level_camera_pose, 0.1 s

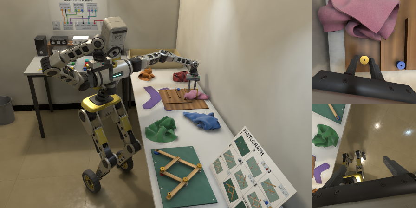R -254 578 1183, 0 100 0, -69 0 -72, 110. L 354 974 1935, -2 95 -30, -100 0 8, 33. Base. Camera 999, 2 51 86, 100 -5 0
R437644546500600500431500428110 L589743734498595470400500508033 B500500500

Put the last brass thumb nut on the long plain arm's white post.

L589744733
